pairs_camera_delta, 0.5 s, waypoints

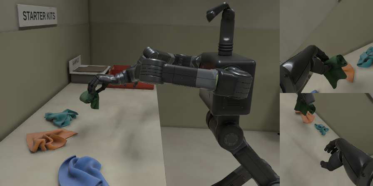R -61 -50 1533, -12 95 28, -98 -7 -18, 40, tips 15 19 124, 21 74 125, 4 74 125, -13 75 122, -28 77 109. L -240 -8 1267, -65 75 10, 73 59 33, 7, tips 16 -32 125, 21 -54 126, 4 -54 126, -13 -48 122, -27 -49 109. Base. Camera 602, 4 -96 -29

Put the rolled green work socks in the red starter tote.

R: position x=+0 y=-1 z=-1 grip=+1 thumb thumb_x=+0 thumb_y=+0 thumb_z=+0 index index_x=+0 index_y=+1 index_z=+0 middle middle_x=+0 middle_y=+0 middle_z=+0 little little_x=+0 little_y=+0 little_z=+0 | L: position x=+0 y=-5 z=+0 rotation rx=-0.2 ry=-0.3 rz=+2.2 grip=-7 thumb thumb_x=+1 thumb_y=-21 thumb_z=-7 index index_x=-1 index_y=+12 index_z=-4 middle middle_x=+0 middle_y=+7 middle_z=-4 ring ring_x=+1 ring_y=+0 ring_z=+0 little little_x=+0 little_y=+0 little_z=+1 | base forward=+0 left=+0 turn_left=+0.0
